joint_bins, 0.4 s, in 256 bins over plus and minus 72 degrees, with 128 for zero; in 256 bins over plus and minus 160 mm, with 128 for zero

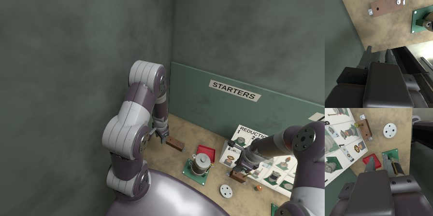R joints 1 15 41 103 1 20 95, 383 -191 224, 1 1 -100, -99 12 -1, 26. L joints 9 19 31 119 0 11 -34, 337 230 222, -1 0 -100, -43 -90 0, 42. Torso joints 904. Base. Camera 11 38 928, 57 32 -75, 48 -88 0

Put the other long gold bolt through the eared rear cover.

141 140 127 117 128 128 86 72 128 128 128 128 128 128 128 113 128 128 128 128
